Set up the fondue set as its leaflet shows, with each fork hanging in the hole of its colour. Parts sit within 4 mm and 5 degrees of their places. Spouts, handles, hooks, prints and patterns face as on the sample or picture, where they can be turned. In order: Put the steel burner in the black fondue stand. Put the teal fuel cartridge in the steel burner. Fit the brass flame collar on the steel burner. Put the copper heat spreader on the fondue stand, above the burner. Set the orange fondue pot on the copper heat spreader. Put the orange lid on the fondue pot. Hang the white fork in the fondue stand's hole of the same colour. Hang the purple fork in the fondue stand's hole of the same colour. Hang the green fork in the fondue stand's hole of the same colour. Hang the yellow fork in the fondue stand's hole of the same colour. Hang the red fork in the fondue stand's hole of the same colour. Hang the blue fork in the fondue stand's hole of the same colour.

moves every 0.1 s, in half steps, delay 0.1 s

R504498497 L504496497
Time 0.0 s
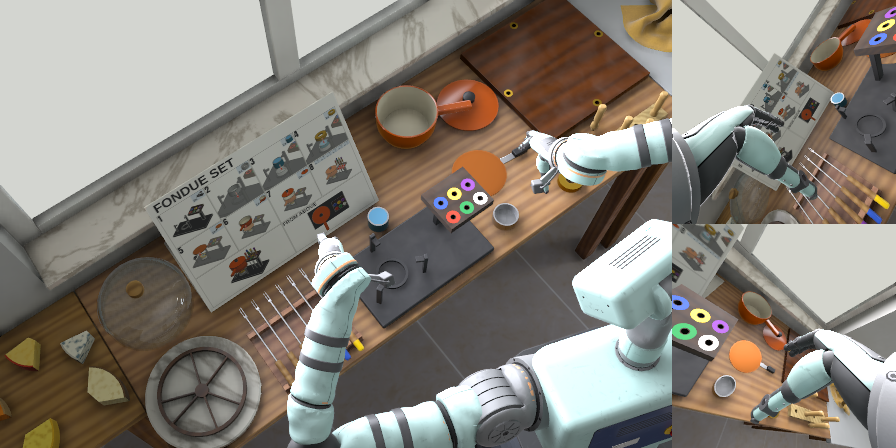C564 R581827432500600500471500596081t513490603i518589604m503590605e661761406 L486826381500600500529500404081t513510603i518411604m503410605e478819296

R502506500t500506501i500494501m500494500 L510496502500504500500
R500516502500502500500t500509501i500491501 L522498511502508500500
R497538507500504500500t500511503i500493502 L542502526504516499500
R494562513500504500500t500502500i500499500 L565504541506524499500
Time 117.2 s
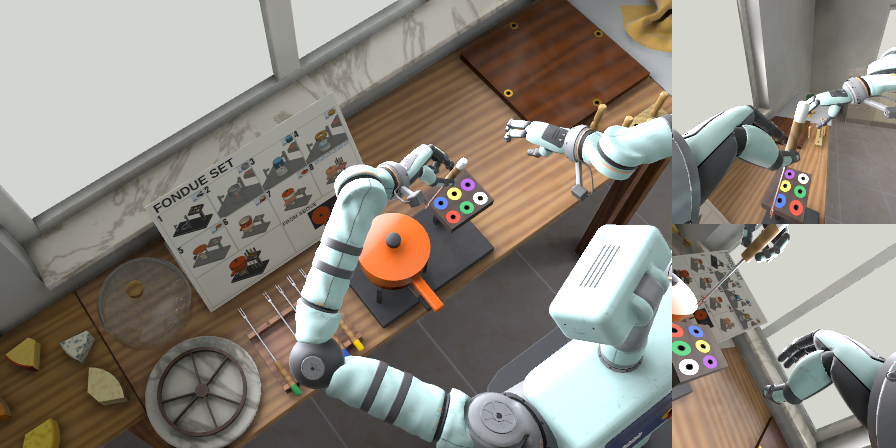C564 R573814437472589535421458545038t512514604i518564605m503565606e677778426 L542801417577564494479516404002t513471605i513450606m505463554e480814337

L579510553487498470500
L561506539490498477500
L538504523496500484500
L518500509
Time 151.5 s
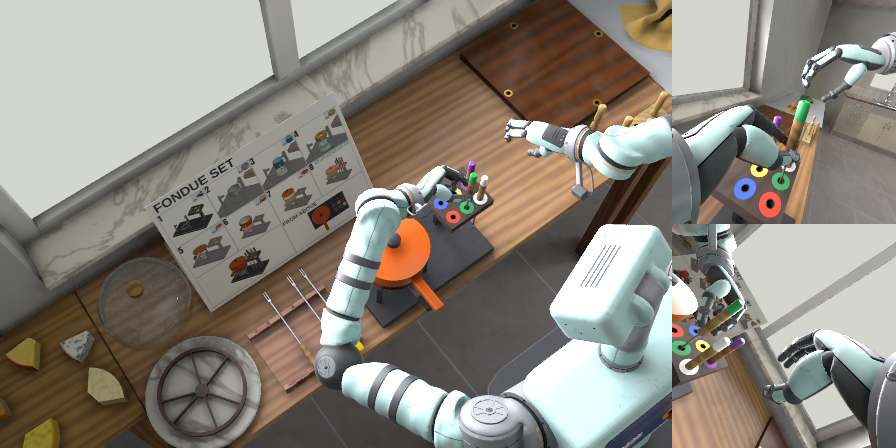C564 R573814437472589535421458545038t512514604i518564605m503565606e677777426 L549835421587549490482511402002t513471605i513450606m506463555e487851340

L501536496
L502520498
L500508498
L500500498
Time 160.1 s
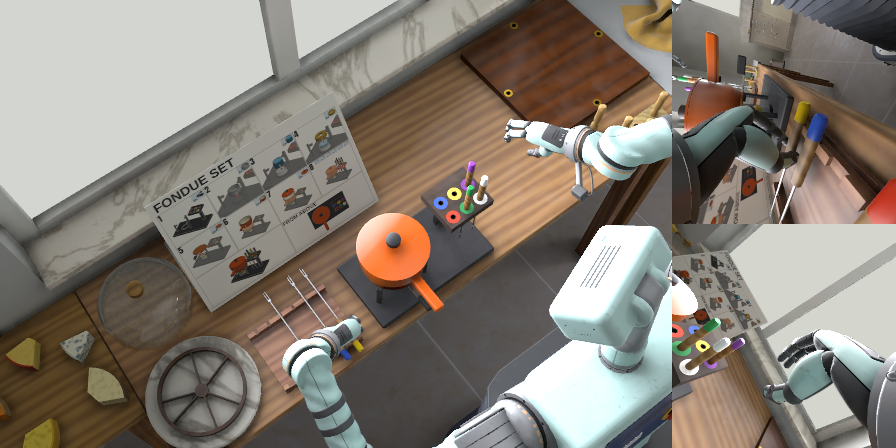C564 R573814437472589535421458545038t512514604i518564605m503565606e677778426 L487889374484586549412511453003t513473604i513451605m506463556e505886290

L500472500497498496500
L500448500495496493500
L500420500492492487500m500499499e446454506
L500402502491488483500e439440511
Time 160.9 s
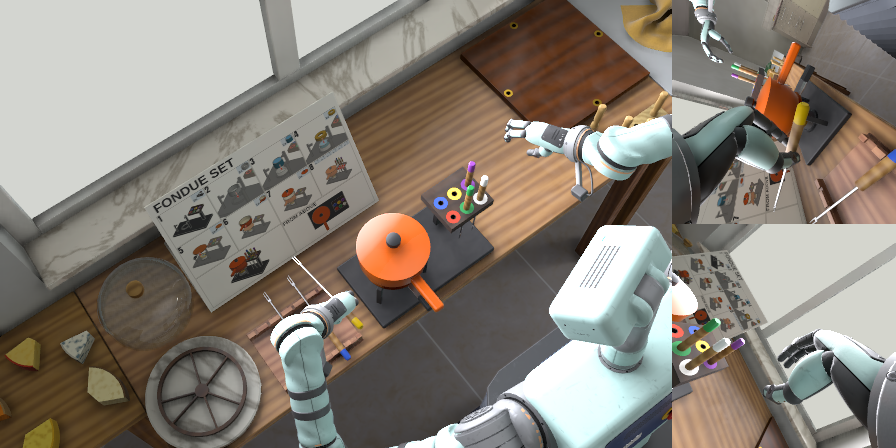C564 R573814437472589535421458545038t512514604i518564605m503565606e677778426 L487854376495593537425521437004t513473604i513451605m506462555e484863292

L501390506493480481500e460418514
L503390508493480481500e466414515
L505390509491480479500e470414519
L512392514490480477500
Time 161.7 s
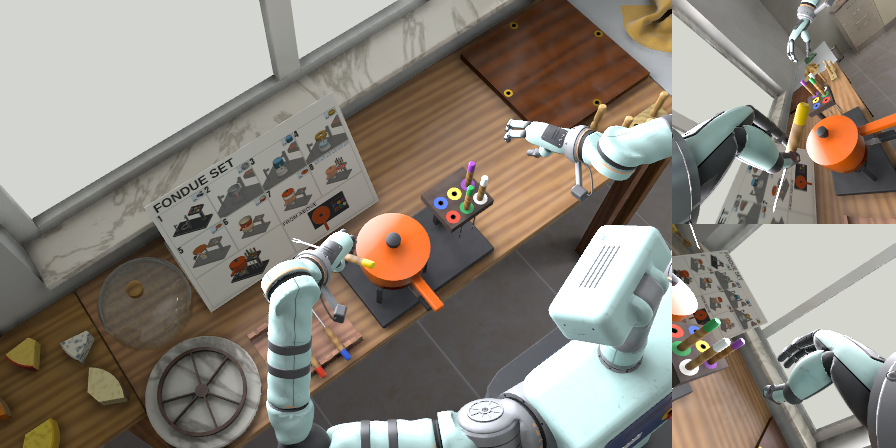C564 R573814437472589535421458545038t512514604i518564605m503565606e677778426 L493810384520596521456528414004t513473604i513451605m506462555e473824303

L552448549485490468500e504470564
L556460552485492468500e507482570
L559470554485494468500
L563480557485496468500
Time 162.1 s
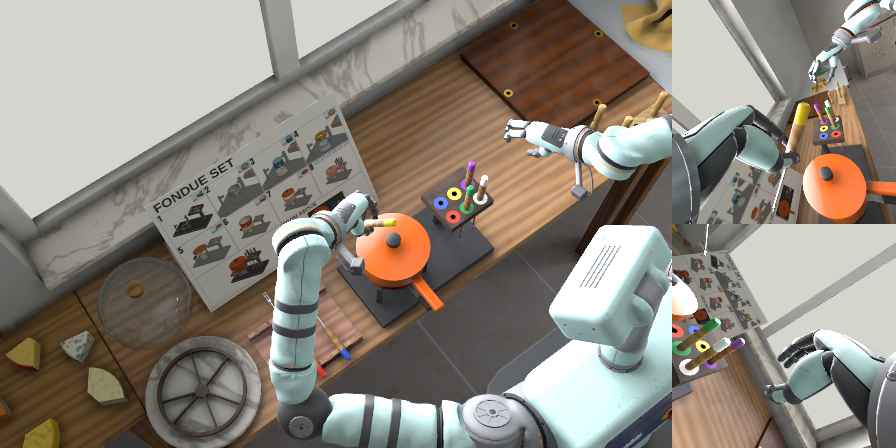C564 R573814437473589535421458545038t512514604i518564605m503565606e677778426 L505801395543590511469526408004t513473604i513451605m506462555e474818317

L568488559485496468500
L570496560485498468500t501493498i500504499
L570502562487500466500
L572508564487500466500
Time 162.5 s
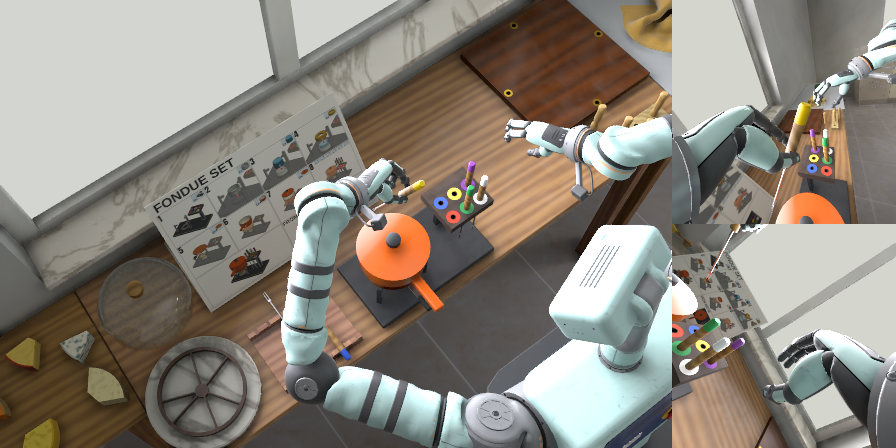C564 R573814437472589535421458545038t512514604i518564605m503565606e677778426 L521799409564577501476521405003t513472604i513450605m506462555e478819332

L574512564485500466500
L574514564485500466500
L575514566487500466500
L565512555490500471500
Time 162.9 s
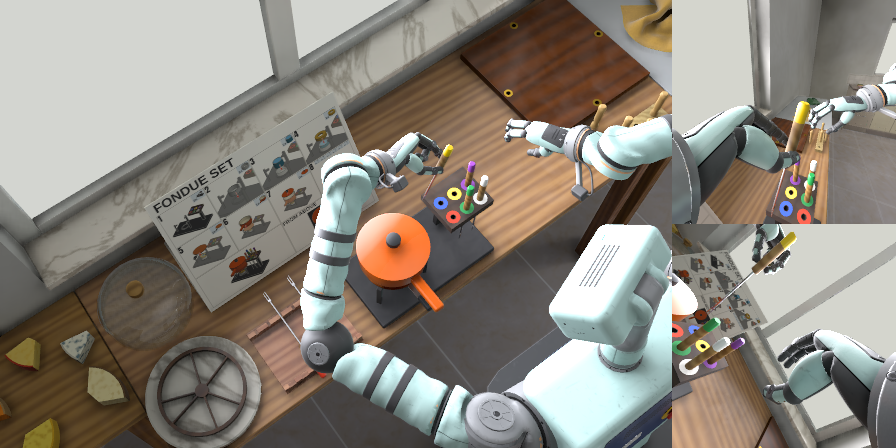C564 R573814437472589535421458545038t512514604i518564605m503565606e677778426 L537801424582557493481515403003t513472604i513450605m506462555e485823346

L546508537493500481500
L527504518496500488500
L511502504
hold
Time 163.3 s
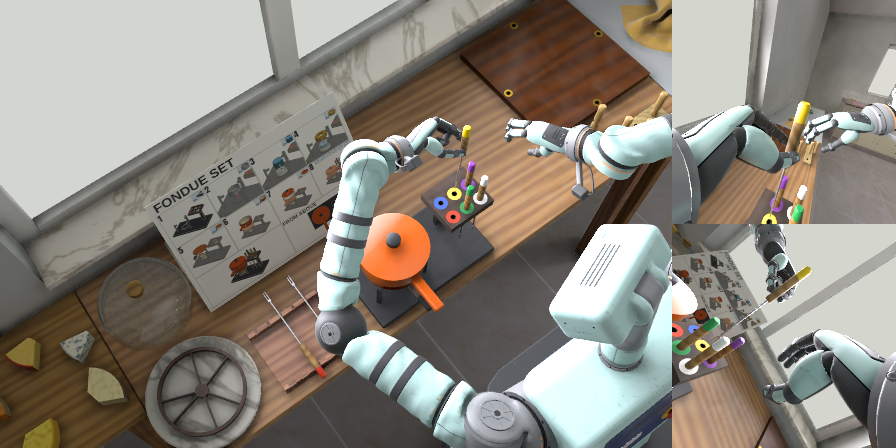C564 R573814437472589535421458545038t512514604i518564605m503565606e677778426 L544803430587549490482513403003t513472604i513450605m506462555e488826351

hold
hold
hold
hold
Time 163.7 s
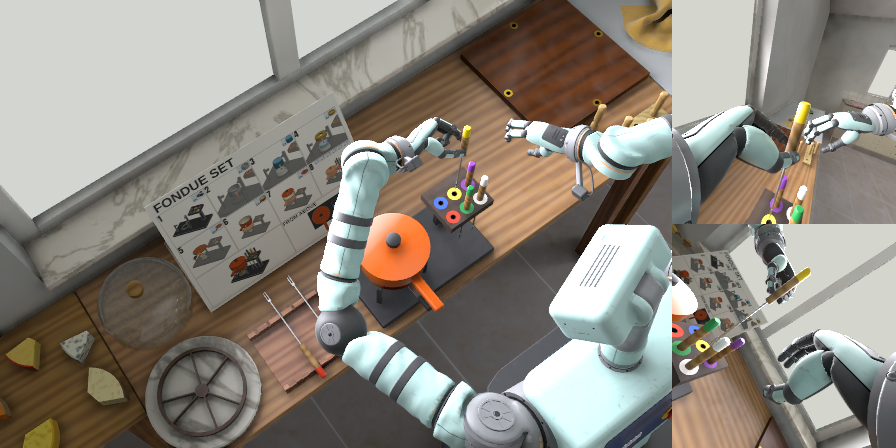C564 R573814437472589535421458545038t512514604i518564605m503565606e677778426 L544803430587549490482513403003t513472604i513450605m506462555e488826351

hold
hold
L498502490
L496506484
L496508488
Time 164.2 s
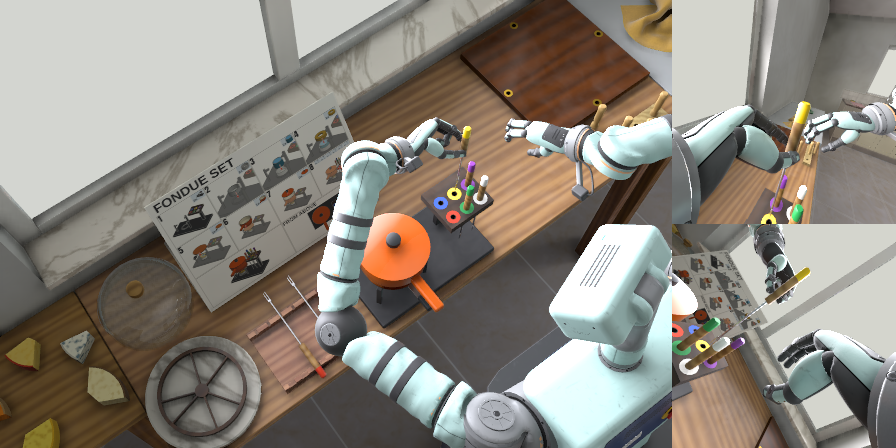C564 R573814437472589535421458545038t512514604i518564605m503565606e677778426 L544804429587549490482513403003t513472604i513450605m506462555e487827350

L499506494
L500506498
L500508498
L502504498
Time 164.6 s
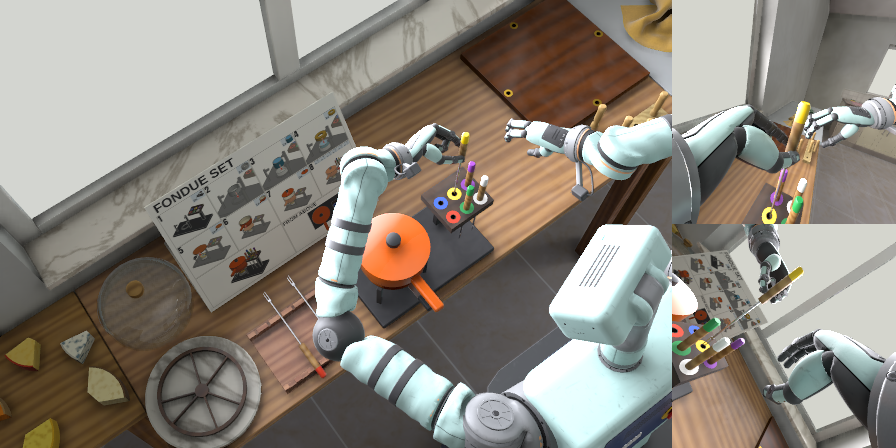C564 R573814437472589535421458545038t512514604i518564605m503565606e677778426 L543806428587549490482513403003t513472604i513450605m506462555e487829349

hold
hold
L502510500498500500500
L503524504
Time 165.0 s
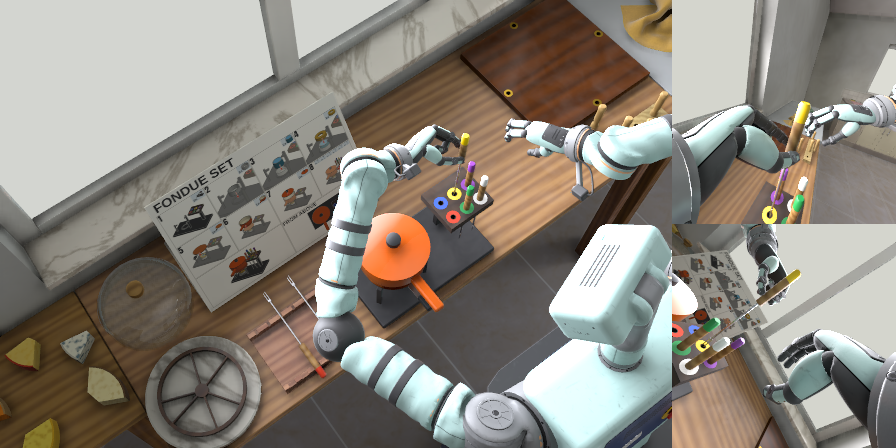C564 R573814437472589535421458545038t512514604i518564605m503565606e677778426 L543807428587549490482513403003t513472604i513450605m506462555e487829349

L501542504498500498500
L500556502498500498500
L500566500498500500500
L502572498
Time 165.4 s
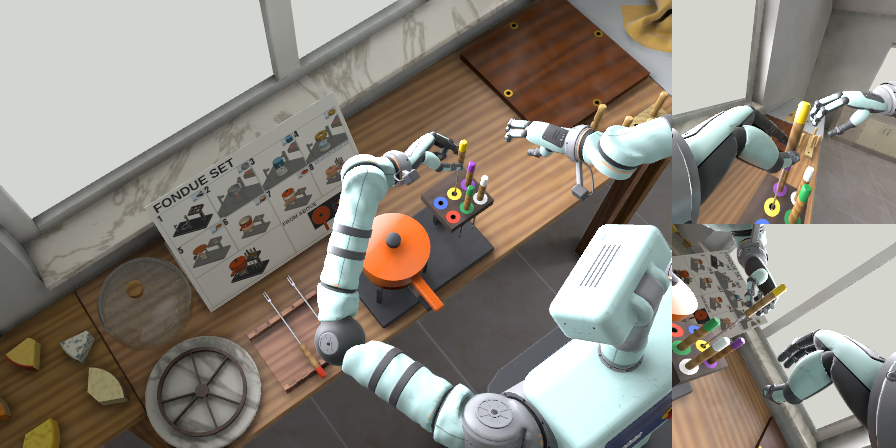C564 R573814437472589535421458545038t512514604i518564605m503565606e677778426 L543818429587548489482511402003t513472604i513450605m506462555e488837348

L501574496
L501572496
L500564498
L500552498
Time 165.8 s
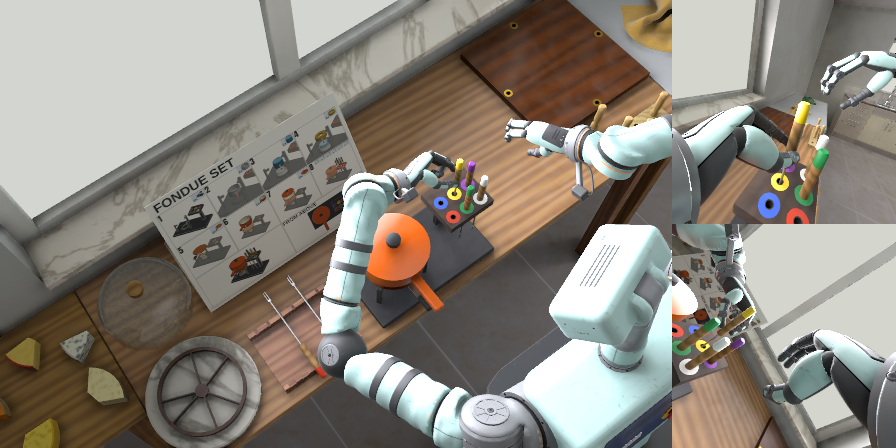C564 R573814437472589535421458545038t512514604i518564605m503565606e677778426 L543834429587548489482511402003t513472604i513450605m506462555e489848345

L500536498
L502520498
L502508498
hold
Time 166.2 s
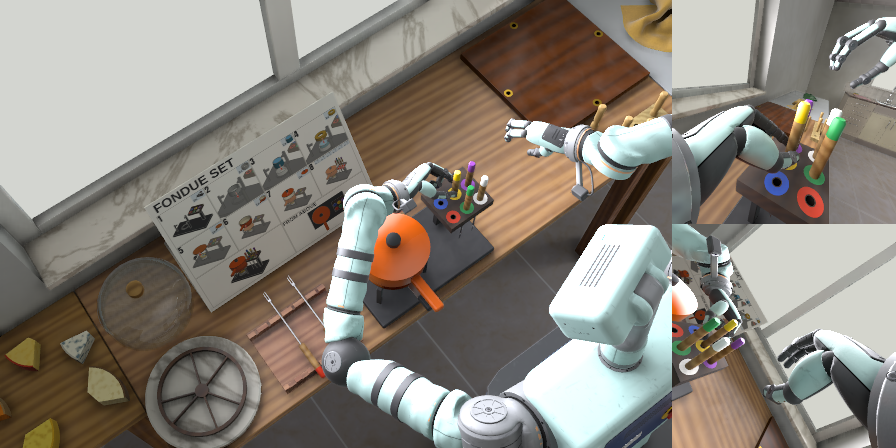C564 R573814437472589535421458545038t512514604i518564605m503565606e677778426 L543842429587548489482511402003t513472604i513450605m506462555e490851344

hold
hold
R493498493 Lt500497499i500503499
R486498486 Lt500501500i500501500
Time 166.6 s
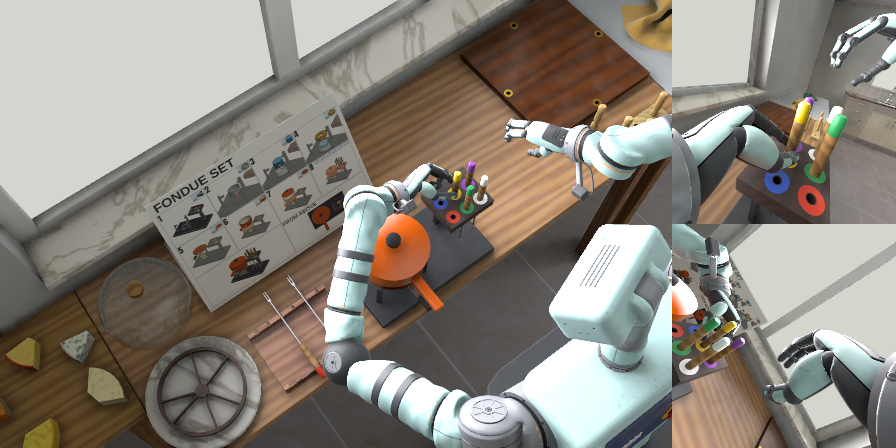C564 R573814436472589535421458545038t512514604i518564605m503565606e676777426 L543842429587548489482511402003t513472604i513450605m506462555e490851344

R474496478 Li500499500
R466496473502500500500 Lt500501500i500498500
R470496478 Lt500502500i500497500
R481496485
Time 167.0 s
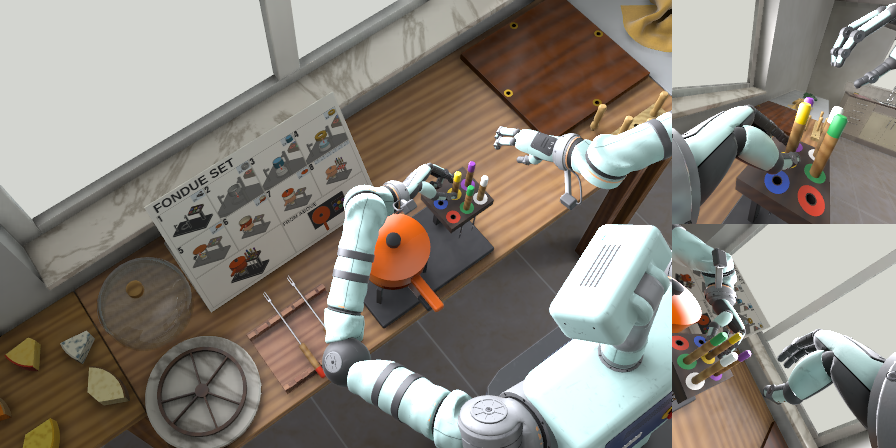C564 R566814432473589536421458544038t512514604i518564605m503565606e668773426 L543842429587548489482511402006t512474604i513448606m506462555e490851344

R493498491 L500496498i499497500m500500501
L498494498m500499503
L488488500502500502500i500499500m500501505
L471480498503502506500m500501505
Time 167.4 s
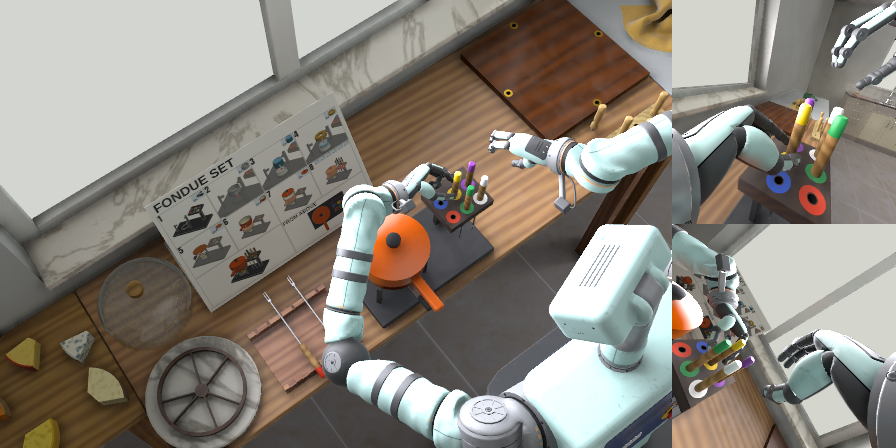C564 R565814431473589536421458544038t512514604i518564605m503565606e667772426 L542841429587549490482511402009t512475604i512445606m506462558e489851344

L446470492506504511500
L424462479511504517500
L422466453513502522500t500501501m500500502
L427476430514500528500
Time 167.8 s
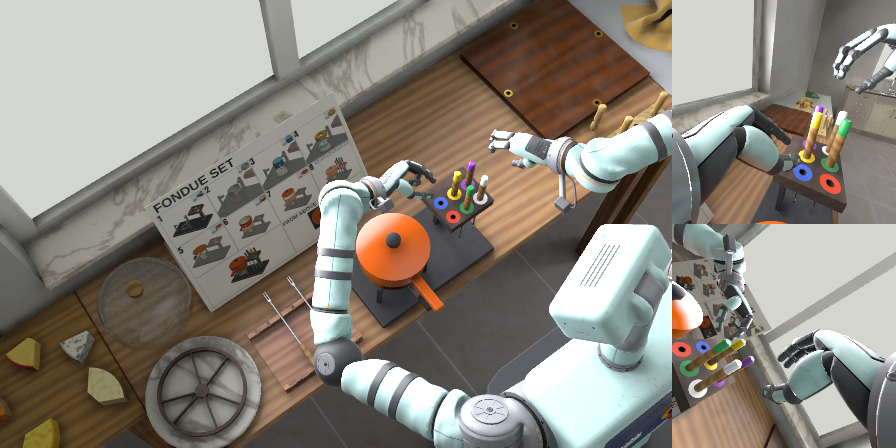C564 R565814431472589536421458544038t512514604i518564605m503565606e667772427 L527835424580560492478515404009t512476604i513445606m506463561e484844339

L429480420515500530500
L429482418515500530500
L429484420515500532500
L431484419515500532500
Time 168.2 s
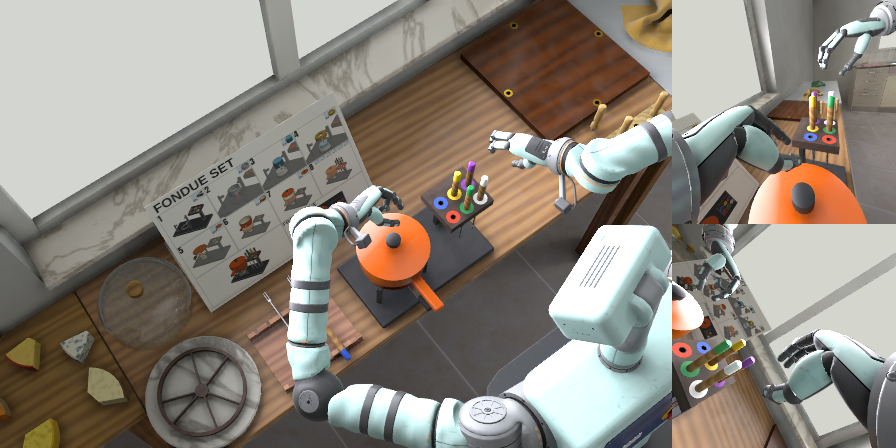C564 R565814431472589536421458544038t512514604i518564605m503565606e667772427 L510832407563577501475521406010t512476605i513445606m506463562e476839321

L431482419513502530500
L431482417513502532500
L431484417515500532500e495486424
L431486419515500532500e499492427
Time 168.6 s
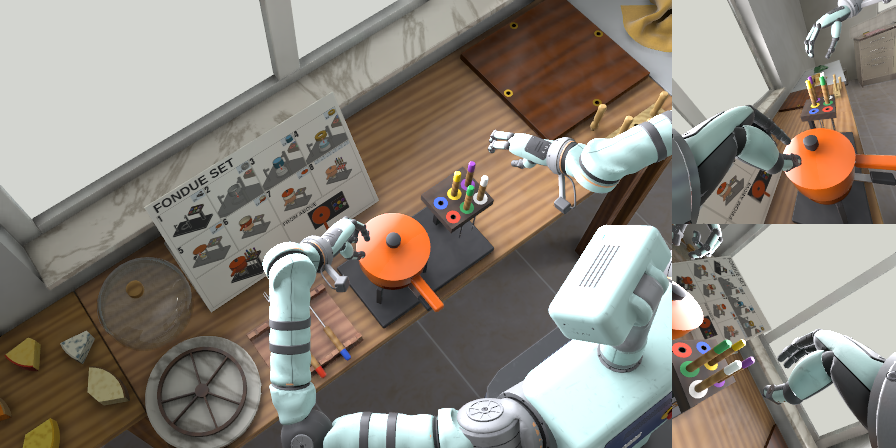C564 R565814431472589536421458544038t512514604i518564605m503565606e667772427 L494829389543590510470525408010t512476605i513445606m506463562e474835303

Re498496498 L433492421515504532500
L436502425515506532500
L441514430515508532500
L448526437515512532500
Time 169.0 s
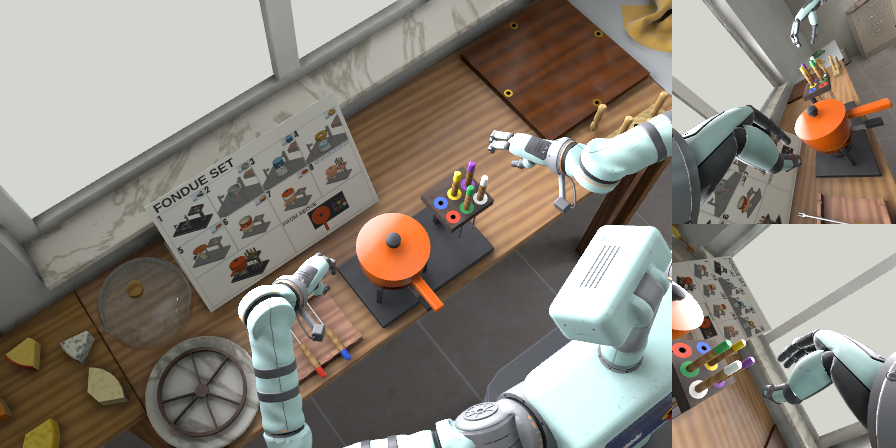C564 R565814431473589536421458544038t512514604i518564605m503565606e667772426 L479830373521596521460528413010t512476605i513445606m506463562e476835287

L457540446515516530500
L465554457514518528500e517558479
L475566469512522526500e519568491
L485576478512526526500
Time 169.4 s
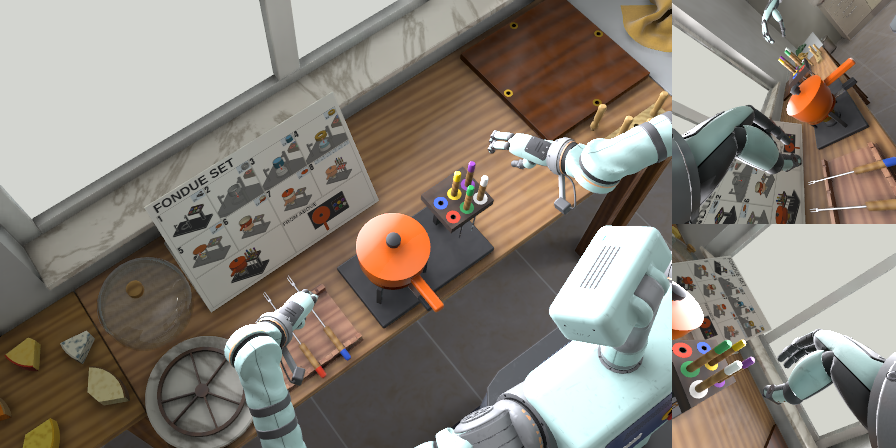C564 R565814431473589536421458544038t512514604i518564605m503565606e667772426 L470842364503595530443526423010t512476605i513445606m506463562e480847281

L492582485512526525500
L496586488510526523500
L498586490510528523500
L497586492510528523500e532562513
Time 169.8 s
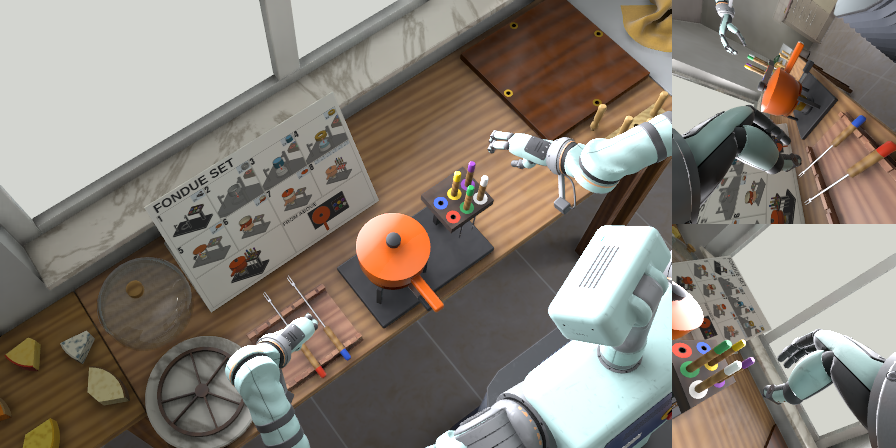C564 R565814431473589536421458544038t512514604i518564605m503565606e667772426 L468861361493592539424521439010t512476605i513445606m506463562e486862281

L499586494510524523500e539564514
L501584494510520523500e542560512
L501566496509512517500
L504542497505506509500
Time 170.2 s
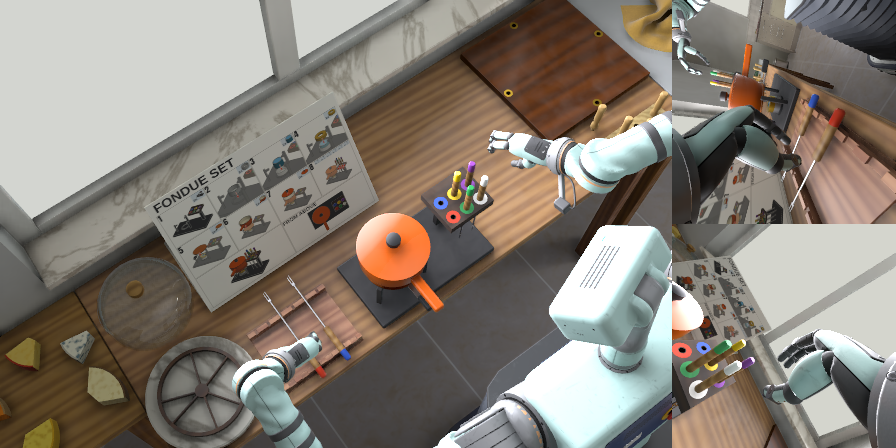C564 R565814431473589536421458544038t512514604i518564605m503565606e667772426 L467880360486587548413512452010t512476605i513445606m506463562e495875283

L504518499503502506500
L502502500
hold
hold
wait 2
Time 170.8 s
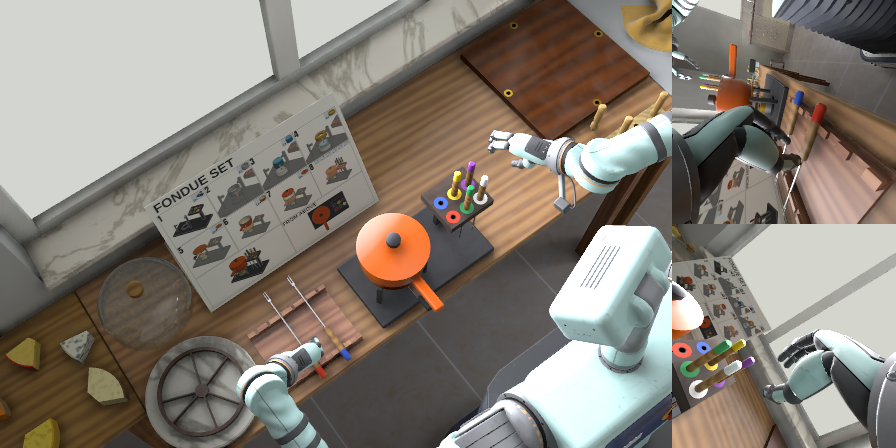C564 R565814431473589536421458544038t512514604i518564605m503565606e666772426 L467882360484586549412510453010t512476605i513445606m506463562e497877283

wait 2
L504508501
L504520501500498500500
L502524500
L502522500
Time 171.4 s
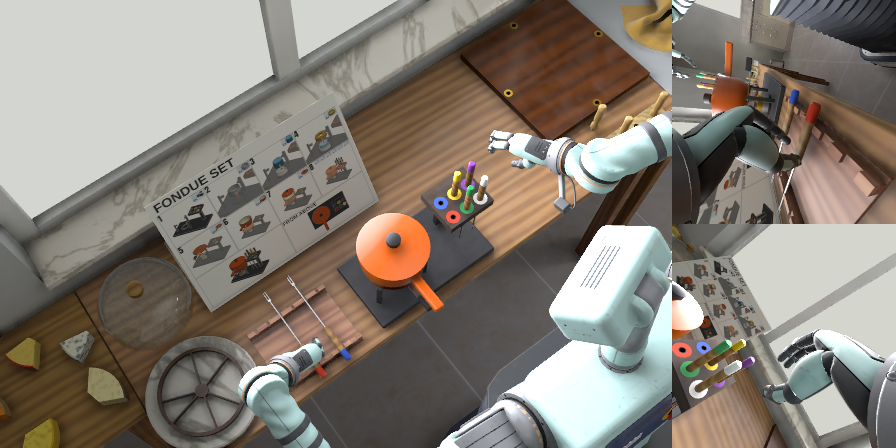C564 R565814431473589536421458544038t512514604i518564605m503565606e666772426 L467886361484586549413511453010t512476605i513445606m506463562e499879284

L502512500
hold
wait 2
Lt500493500i500506500
hold
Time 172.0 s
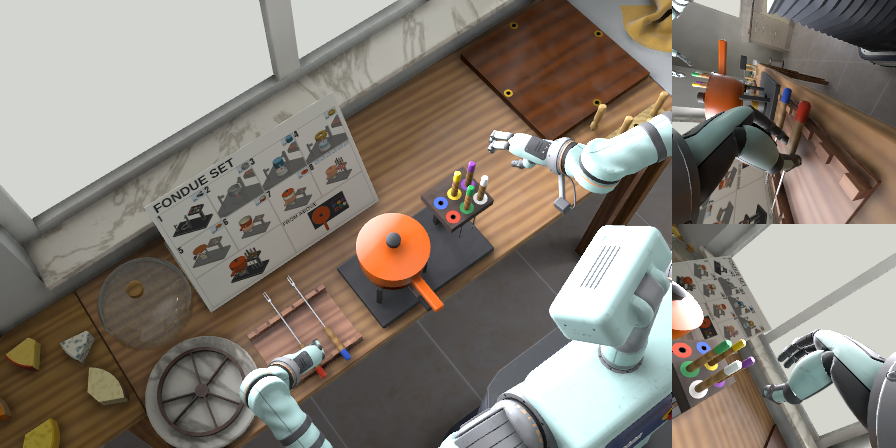C564 R565814431473589536421458544038t512514604i518564605m503565606e666772426 L467888361484586549413511453009t512476605i513445606m506463562e499880284

Lt501493500i501507500
Lt501497499i501503499
Lt501493497i501507497m500500499
Lt501491497i501508497m500500497
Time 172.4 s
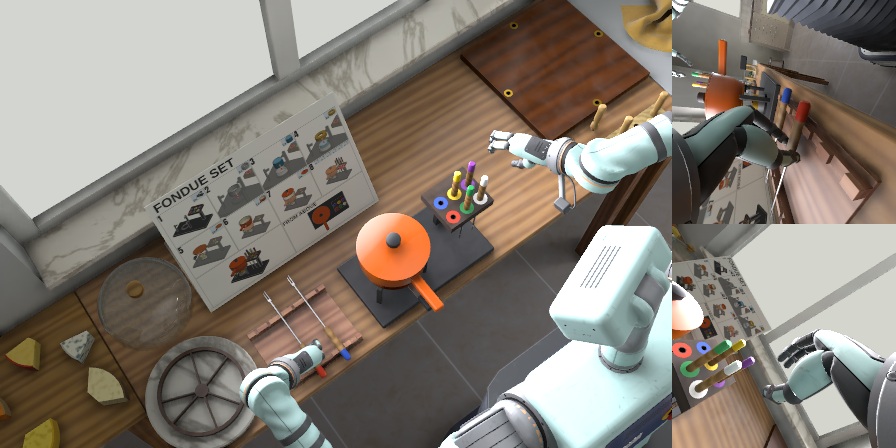C564 R565814431473589536421458544038t512514604i518564605m503565606e666772426 L467888361484586549413511453003t513472605i513449606m506463562e499880284

hold
Li501508498m500500497
Lm500500497
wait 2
L502478500497500496500m500500497
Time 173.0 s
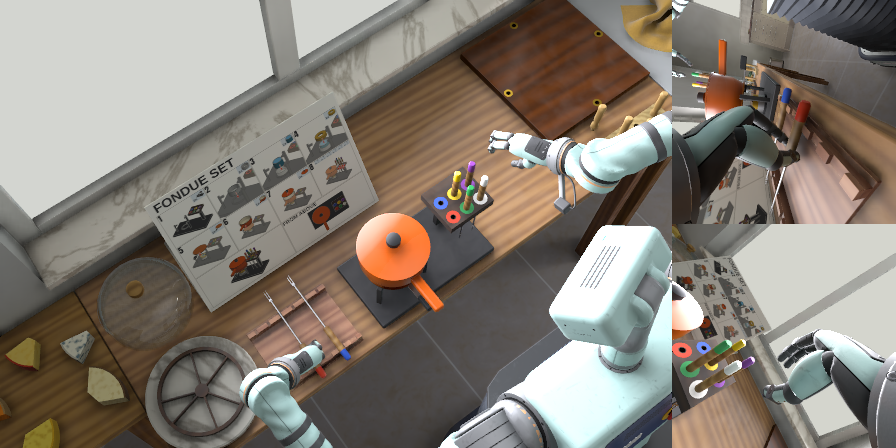C564 R565814431473589536421458544038t512514604i518564605m503565606e666772426 L467888361484586549413511453002t513471605i513450606m506463557e499880284

L502458500495498493500
L505432503492494489500e464462499
L509410509492490487500e456450503
L517396516492486485500e454442503
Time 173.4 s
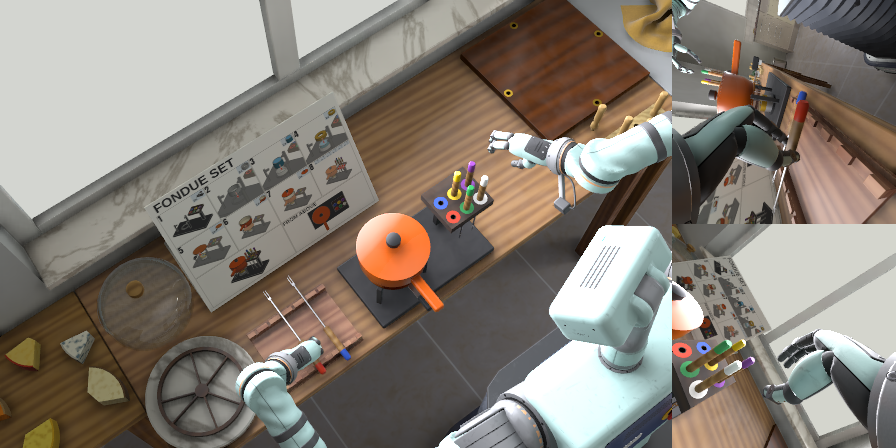C564 R565814431473589536421458544038t512514604i518564605m503565606e667772426 L468878361488589544415514449002t513471605i513450606m506463555e492871283

L523392519491482483500e456438507
L528394522491480481500
L528394522493480481500
L528392522493482481500
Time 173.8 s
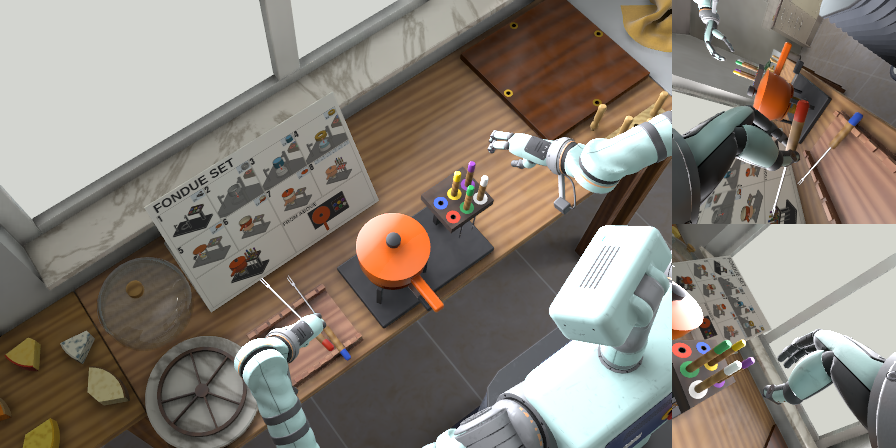C564 R565814431473589536421458544038t512514604i518564605m503565606e667772426 L473855366495593536425520437002t513471605i513450606m506463555e482856284

L526392524493480481500e467428521
L528394524493480481500e473428524
L532396525491480481500e477424524
L539400530491482479500
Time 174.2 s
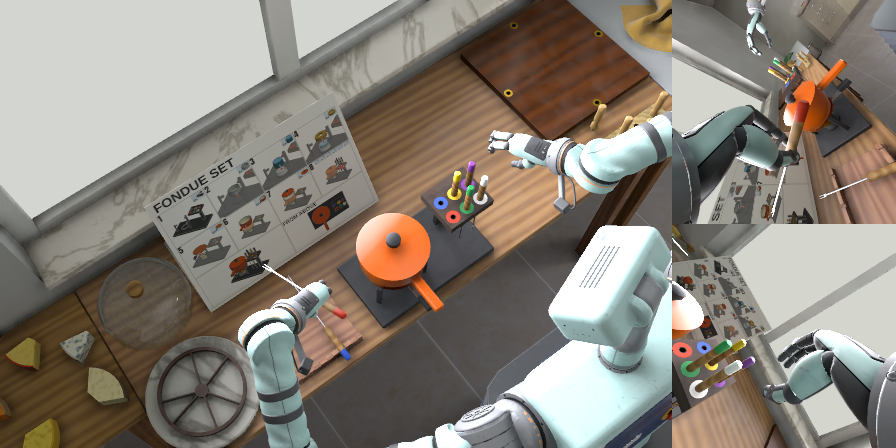C564 R565814431473589536421458544038t512514604i518564605m503565606e667772426 L479831371503595530439526425002t513471605i513450606m506463555e476838289

L544406536488482475500
L550414539488484472500
L557424544485486470500
L562438547485488468500
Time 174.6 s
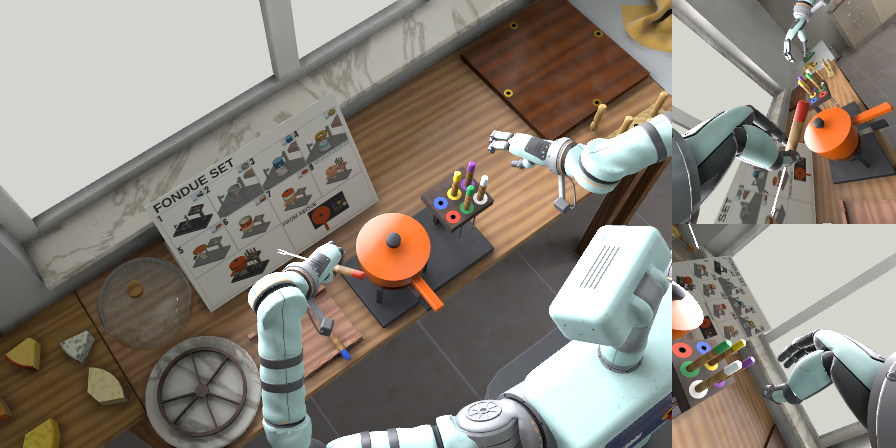C564 R565814431473589536421458544038t512514604i518564605m503565606e666772426 L489812379519596521455528415002t513471605i513450606m506463555e473822298

L564450547485490468500
L566464547485492468500
L568472548485494466500
L570482550485496466500
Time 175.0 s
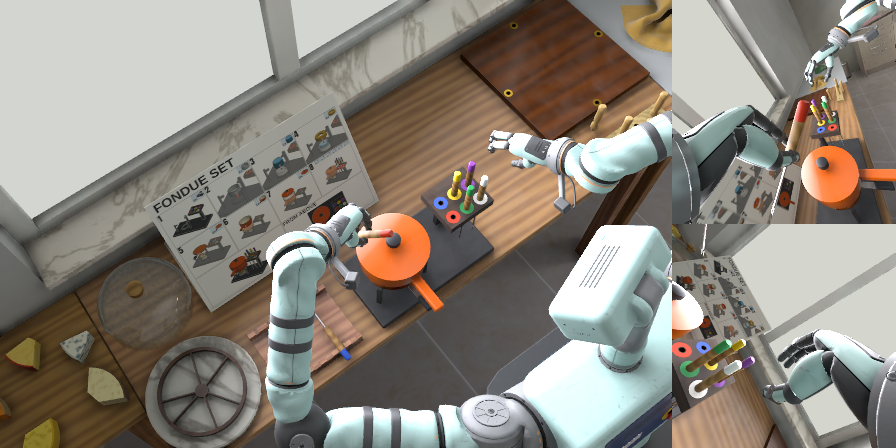C564 R565814431473589536421458544038t512514604i518564605m503565606e667772426 L503802390541591511469525408002t513471605i513450606m506463555e473816311

L570488550485498466500
L572496550485498466500
L572502550485498466500
L572506548485500466500
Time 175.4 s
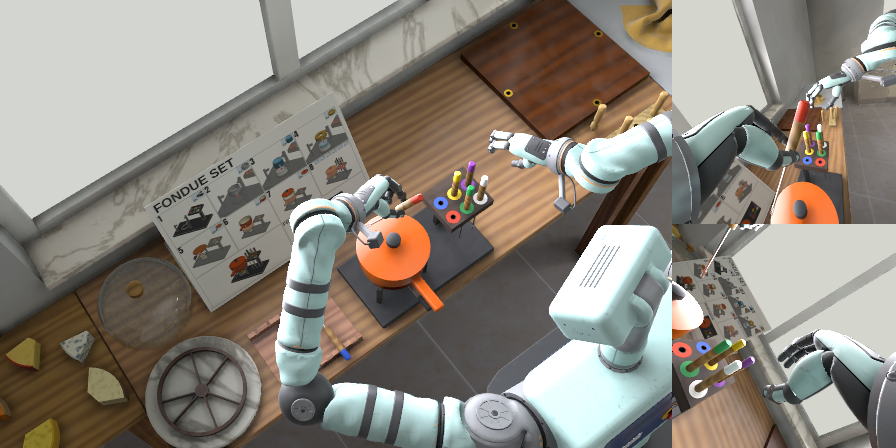C564 R565814431473589536421458544038t512514604i518564605m503565606e667772426 L519800401563578501477521405002t513471605i513450606m506463555e475817324

L574508547485500466500
L574512547485500466500
L570512546485500468500
L556510536490500475500
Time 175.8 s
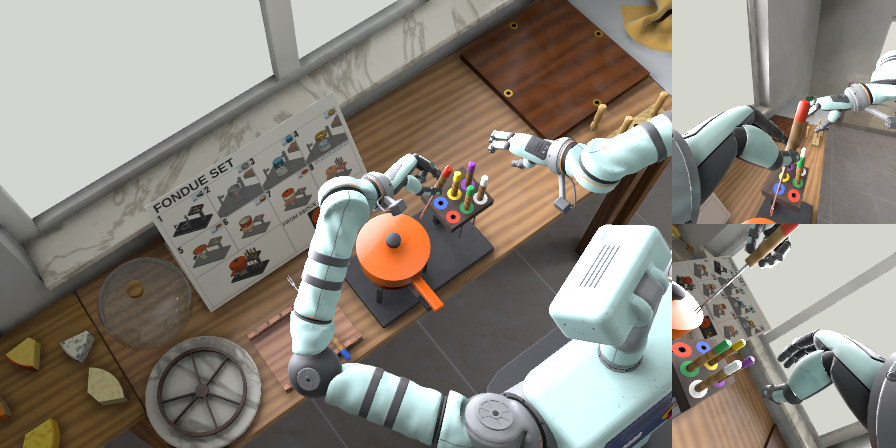C564 R565814431473589536421458544038t512514604i518564605m503565606e667772426 L535802412581558493481514403002t513471605i513450606m506463555e479823336

L538506523493500483500t499492498
L520500509497500490500
hold
hold
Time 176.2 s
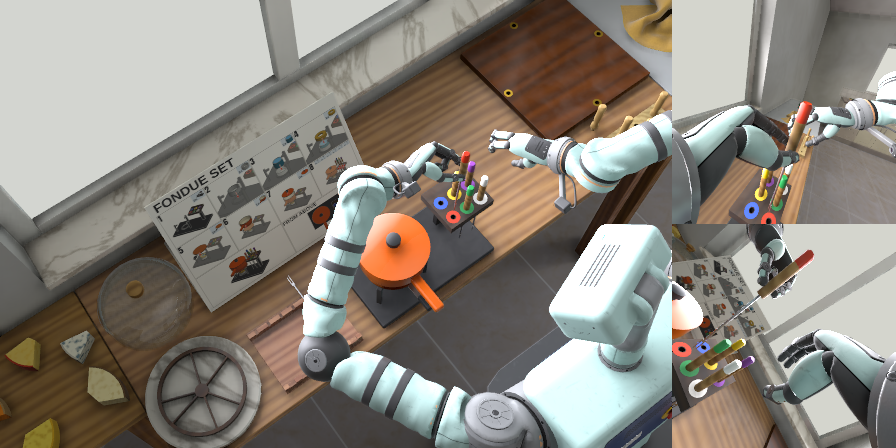C564 R565814431473589536421458544038t512514604i518564605m503565606e667772426 L542803417587548490482511402002t511471605i513450606m506463555e481825340

L499498496t502492498
hold
hold
hold
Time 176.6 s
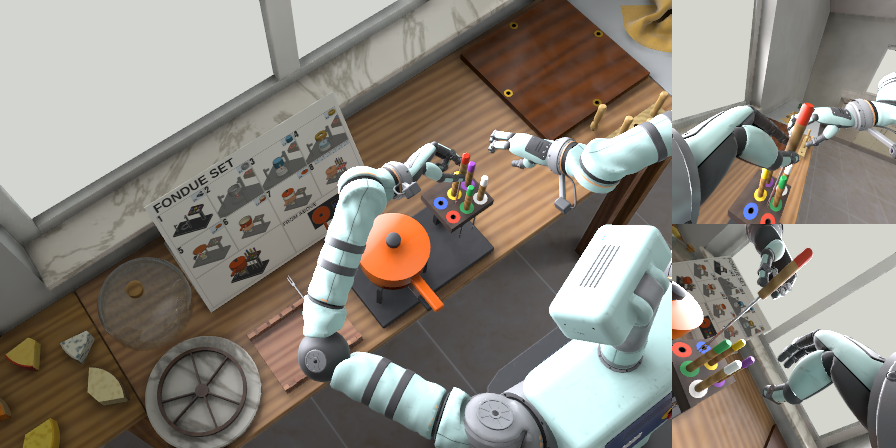C564 R565814431473589536421458544038t512514604i518564605m503565606e667772426 L542803417587548490482511402002t511472605i513450606m506463555e481825339

L501498496
hold
L500498498
hold
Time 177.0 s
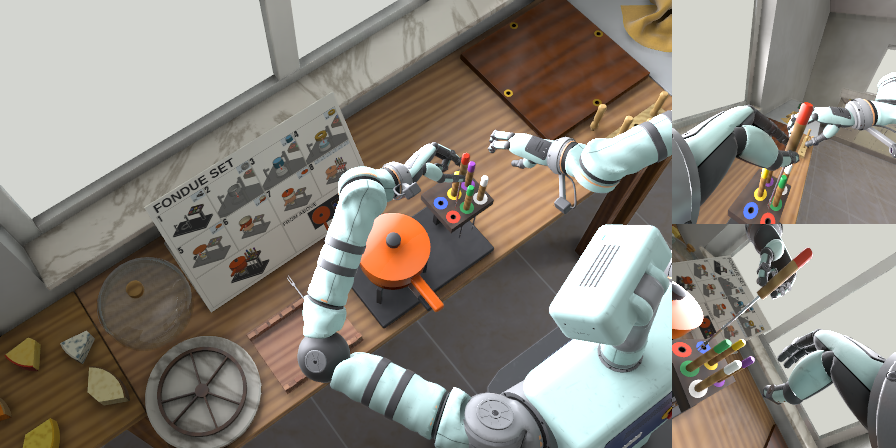C564 R565814431473589536421458544038t512514604i518564605m503565606e667772426 L542803417587548490482511402002t512472605i513450606m506463555e481825339

hold
L497502482
L495506470
L496508476
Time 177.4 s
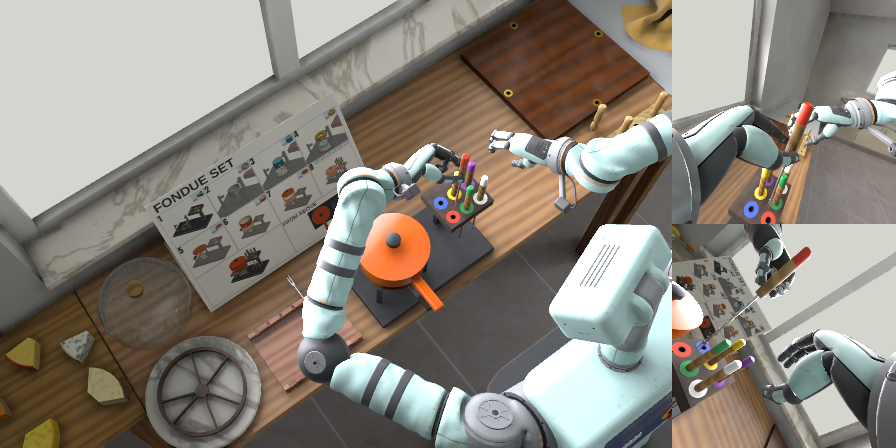C564 R565814431472589536421458544038t512514604i518564605m503565606e667772426 L542804415587549490483512402002t512472605i513450606m506463555e479826336

L498508490
L502510498
L502510500
L502504500
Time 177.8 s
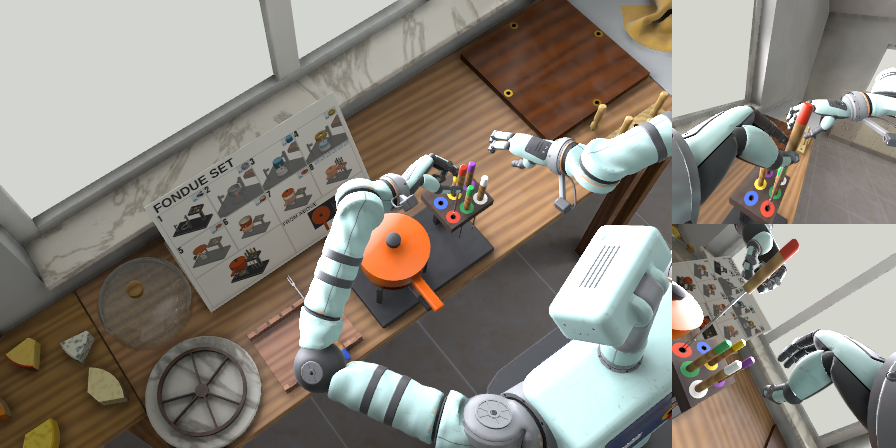C564 R565814431473589536421458544038t512514604i518564605m503565606e667772426 L541806413587548490482511402002t512472605i513450606m506463555e479828335

Lt502491498
hold
hold
L503506506496500501500
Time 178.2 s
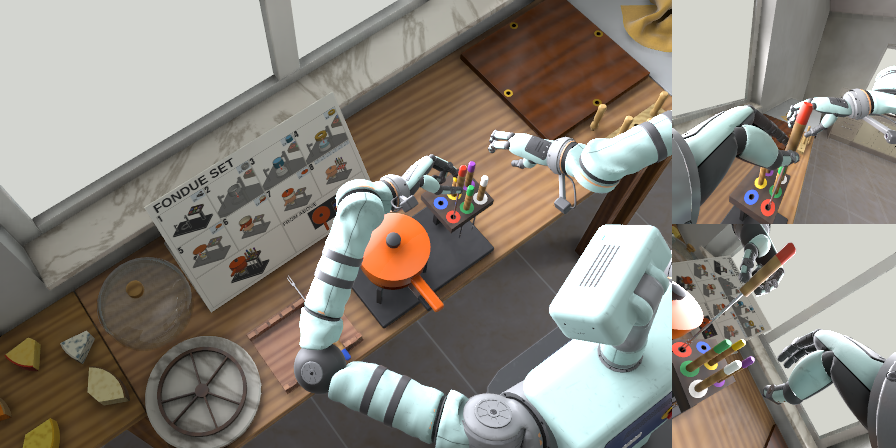C564 R565814431473589536421458544038t512514604i518564605m503565606e667772426 L541807413587548490482511402002t512471605i513450606m506463555e479828335

L504520514490500502500
L504538514488500504500
L504552512490500503500
L503564506
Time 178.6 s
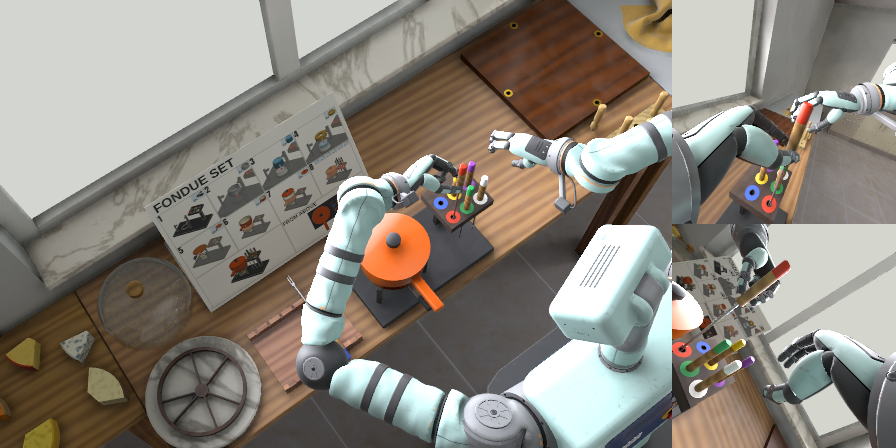C564 R565814431473589536421458544038t512514604i518564605m503565606e667772426 L542814416586549487482504402002t512471605i513450606m506463555e480830337

L502572500
L502574498
L502574498
L502568498
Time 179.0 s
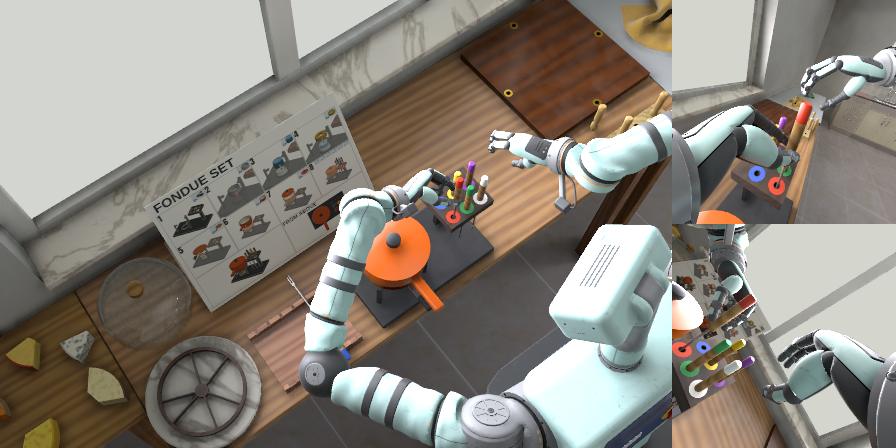C564 R565814431473589536421458544038t512514604i518564605m503565606e667772426 L542830416586549486482503402002t512471605i513450606m506463555e481841334

L502556498
L502538498
L502520498
L502508498
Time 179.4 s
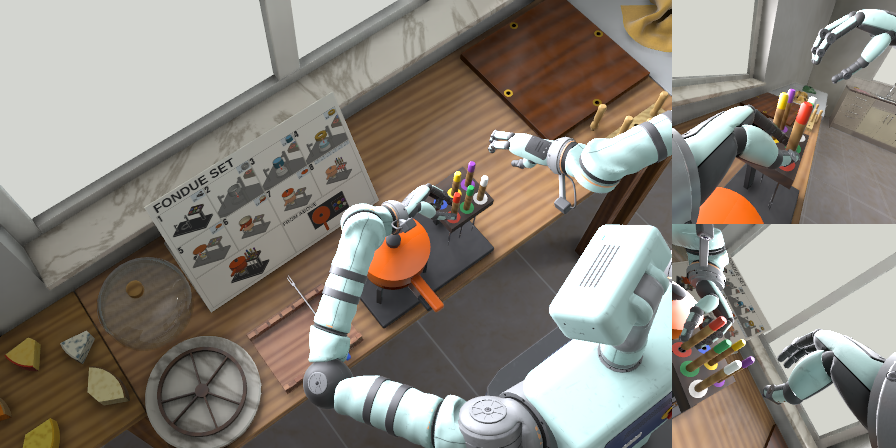C564 R565814431473589536421458544038t512514604i518564605m503565606e667772426 L542842416586549486482503402002t512471605i513450606m506463555e482847332

hold
hold
Lt503491497
Lt502494498i501506498
